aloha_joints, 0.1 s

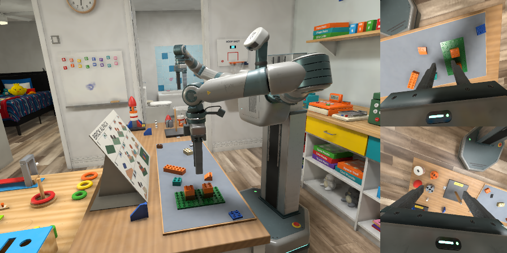R joints 151 81 -114 121 -62 116 -135, 363 -470 1051, 0 0 -100, 0 100 0, 128. L joints 116 55 -120 101 103 -80 25, 593 383 865, 0 0 -100, 27 96 0, 49. Torso joints 558. Base. Camera 858 1079 1224, -32 -91 -27, -94 34 -5
[2.031, 0.966, -2.092, 1.765, 1.794, -1.390, 0.439, 0.39, 2.633, 1.413, -1.992, 2.115, -1.085, 2.017, -2.361, 1.00, 0.558, 0.000, 0.000, 0.000]

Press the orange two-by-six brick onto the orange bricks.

[1.976, 0.830, -2.068, 1.767, 1.800, -1.334, 0.403, 0.39, 2.633, 1.414, -1.992, 2.116, -1.084, 2.017, -2.361, 1.00, 0.558, 0.000, 0.000, 0.000]
